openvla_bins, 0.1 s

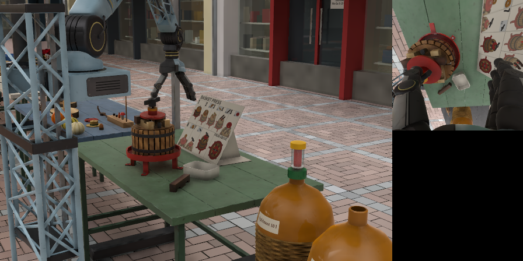R -107 -154 2408, 1 98 21, 93 -9 37, 152, tips 0 -94 175, 30 91 178, 0 91 178, -30 91 178. Camera 707, -1 -97 -23

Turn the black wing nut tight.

137 131 116 128 128 128 255 128 128 128 128 128 128 128 128 128 128 128 128
